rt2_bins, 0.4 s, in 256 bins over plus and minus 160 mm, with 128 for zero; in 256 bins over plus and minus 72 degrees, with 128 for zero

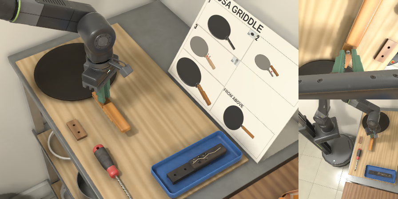R 471 -318 69, 0 0 -100, -100 -3 0, 14. Camera -215 -880 996, 58 35 -73, 52 -86 0

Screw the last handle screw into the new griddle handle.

0 128 128 128 128 128 210 223
